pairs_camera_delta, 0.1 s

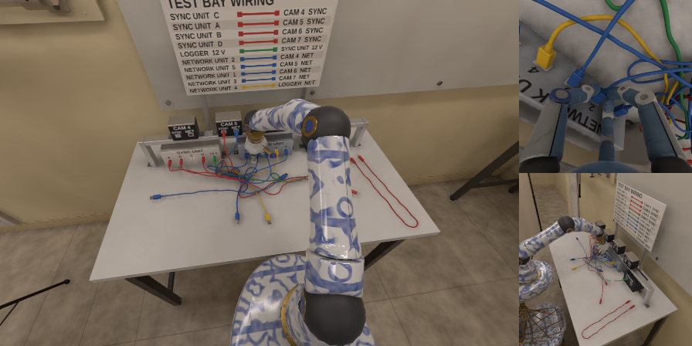R -14 -76 944, 0 39 92, -95 30 -12, 11, tips 0 -18 146, 8 7 143, -7 10 145. Base. Head -8 50. Camera 1524, 0 -64 -77

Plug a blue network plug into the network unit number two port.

position x=+1 y=-1 z=-1 rotation rx=-0.1 ry=+0.1 rz=+0.0 grip=+20 thumb thumb_x=+0 thumb_y=-5 thumb_z=+0 index index_x=+14 index_y=+5 index_z=+4 middle middle_x=-14 middle_y=+3 middle_z=+2 | base forward=+0 left=+0 turn_left=+0.0
